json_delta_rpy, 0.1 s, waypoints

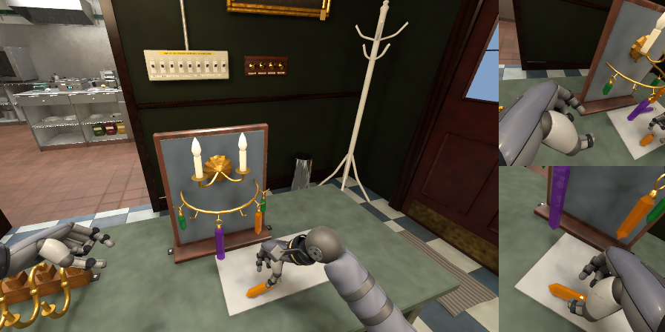R 517 -80 68, -11 29 -95, 93 36 0, 21, tips 16 22 125, 15 72 126, 6 43 74, -10 41 66, -22 39 60. L 470 262 242, 13 -75 -64, -98 -17 0, 20, tips 15 -22 125, 15 -72 125, 6 -44 74, -10 -40 66, -21 -39 60. Base. Camera 142 -8 592, 89 -8 -45, -9 -100 0

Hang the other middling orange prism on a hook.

{"right": {"position": {"x": 0.9, "y": -0.7, "z": -5.1}, "rotation": {"roll": -0.1, "pitch": -0.1, "yaw": 0.1}, "thumb": {"thumb_x": 0.4, "thumb_y": -0.2, "thumb_z": 0.0}, "index": {"index_x": 0.8, "index_y": -0.4, "index_z": 0.0}, "middle": {"middle_x": -0.1, "middle_y": 0.4, "middle_z": -1.0}, "ring": {"ring_x": 0.0, "ring_y": 0.1, "ring_z": -1.4}, "little": {"little_x": 0.5, "little_y": 0.5, "little_z": -0.4}}, "left": {"position": {"x": -0.2, "y": -0.1, "z": -0.8}, "grip": 0.22, "thumb": {"thumb_x": 0.1, "thumb_y": 0.0, "thumb_z": 0.0}, "index": {"index_x": -0.5, "index_y": -0.5, "index_z": 0.4}, "middle": {"middle_x": 0.0, "middle_y": -0.2, "middle_z": 0.3}, "ring": {"ring_x": -0.1, "ring_y": -0.4, "ring_z": -1.0}, "little": {"little_x": 0.2, "little_y": 0.1, "little_z": 0.0}}, "base": {"forward": 0.2, "left": 0.0, "turn_left": 0.0}}
